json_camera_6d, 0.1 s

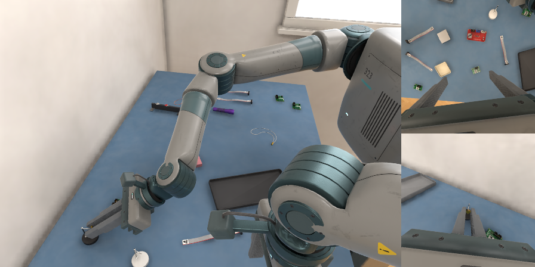R -265 235 646, -82 52 24, -18 -64 75, 14. L 102 252 405, -2 76 64, -7 -64 76, 128. Base. Camera 639, 2 -77 -64
{"right": {"position": [-0.265, 0.235, 0.646], "rotation": [-0.547, -0.567, -0.615, -0.184, -0.636, 0.750], "gripper": 0.014}, "left": {"position": [0.102, 0.252, 0.405], "rotation": [-0.997, 0.033, -0.067, -0.073, -0.643, 0.762], "gripper": 0.128}, "base": [0.000, 0.000, 0.000]}

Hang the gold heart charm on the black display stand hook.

{"right": {"position": [-0.268, 0.236, 0.647], "rotation": [-0.547, -0.567, -0.616, -0.185, -0.636, 0.750], "gripper": 0.011}, "left": {"position": [0.102, 0.252, 0.405], "rotation": [-0.997, 0.034, -0.067, -0.073, -0.644, 0.762], "gripper": 0.128}, "base": [0.000, 0.000, 0.000]}
